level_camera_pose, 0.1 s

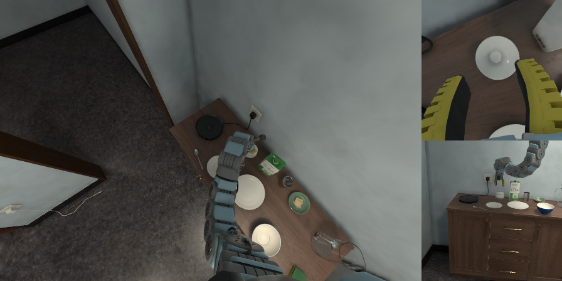R 223 881 310, 37 91 21, 49 0 -87, 55. Base. Camera 1040, 0 93 36, 100 0 0
R556720327537591521549500413055 B500500500

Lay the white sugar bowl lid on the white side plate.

R559724328537591521548500412050
